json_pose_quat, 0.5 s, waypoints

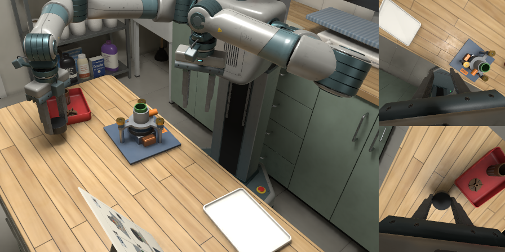R 728 -190 64, 1 0 -100, -97 -24 -1, 56. L 489 161 185, 1 -1 -100, 45 -89 1, 52. Camera 1188 658 777, -63 -47 -62, -63 78 5
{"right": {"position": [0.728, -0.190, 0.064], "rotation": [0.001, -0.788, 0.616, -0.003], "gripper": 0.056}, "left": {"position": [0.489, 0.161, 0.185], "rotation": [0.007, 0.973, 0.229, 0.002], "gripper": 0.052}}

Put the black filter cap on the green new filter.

{"right": {"position": [0.645, -0.102, 0.134], "rotation": [-0.003, -0.997, 0.078, -0.001], "gripper": 0.046}, "left": {"position": [0.467, 0.233, 0.179], "rotation": [0.001, 0.973, 0.232, -0.001]}}
